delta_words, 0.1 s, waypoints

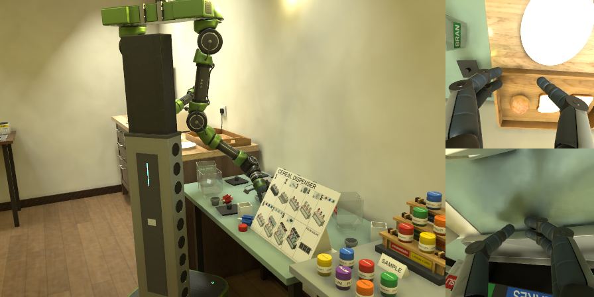R 194 726 1885, 31 94 -15, -13 20 97, 16, tips 0 -17 145, 12 16 147, -12 16 146. L -182 424 2626, 0 100 0, -38 0 92, 57, tips 0 38 146, 12 -37 147, -12 -37 147. Base. Camera 1494, -1 22 98, 100 4 0

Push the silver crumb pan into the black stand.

R right 32 away 17 tipaway 0 open 1t500500500i500500500m500501500 L right 0 tipaway 0 open 1t500500500i500500500m500500500 B500500500
